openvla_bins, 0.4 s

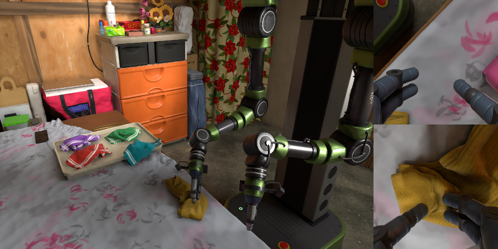R 30 287 1017, -5 100 8, 16 -7 98, 18, tips 0 -18 145, 12 17 146, -12 17 146. L 198 293 804, 0 91 41, -27 40 -87, 45, tips 0 32 146, 12 -30 146, -12 -30 147. Base. Camera 1192, 0 -91 -41

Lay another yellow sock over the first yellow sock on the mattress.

128 132 130 128 129 128 37 128 128 128 128 128 128 128 128 128 128 128 128 128 128 128 91 128 128 128 128 128 128 128 128 128 128 128 128
